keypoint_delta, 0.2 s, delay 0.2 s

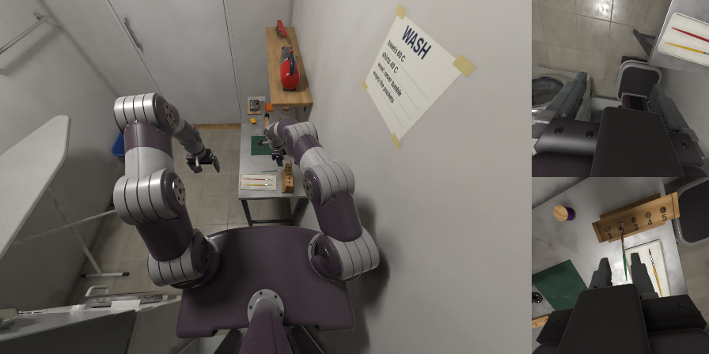R 81 782 547, 21 98 -1, -18 3 -98, 31. L -275 701 444, 1 100 0, 100 -1 4, 94. Camera 950, 0 87 50, 100 0 0

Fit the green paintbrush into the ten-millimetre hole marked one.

R507527503485506498472503491 L486500499498501500498499500
